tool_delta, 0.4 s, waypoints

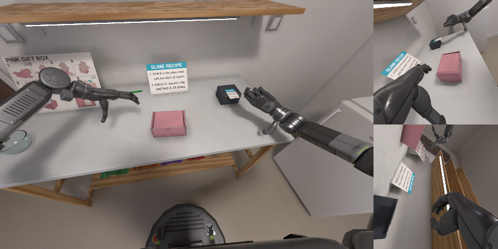R 313 365 516, -16 -1 99, -90 -42 -15, 14, tips 16 35 122, 23 64 124, 6 65 123, -10 41 65, -21 39 58. L -283 390 393, 23 97 -10, -79 13 -60, 96, tips 14 33 109, 21 -126 110, 4 -127 111, -12 -127 108, -30 -123 86. Base. Head -4 45. Camera 1334, 0 77 64, 100 -1 0

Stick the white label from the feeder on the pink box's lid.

R518501505500500441516t500489502i500505501m500505502r500500502l500500502 L500500500t500500500i500500500r500500499l500501500 B500500500 E500500
